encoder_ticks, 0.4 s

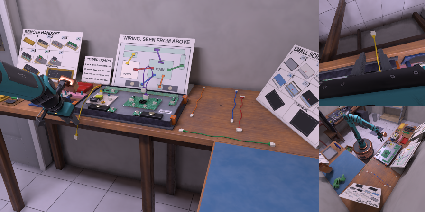R joints -29 -8 127 -25 32 42, 589 232 819, 55 4 -83, -8 100 -1, 33. Base. Camera -105 -508 1347, 81 40 -44, 44 -90 -1
1720,1955,3497,1758,2416,2526,33,0,0,2048

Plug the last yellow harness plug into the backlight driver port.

1680,1990,3572,1349,2320,2992,33,0,0,2048
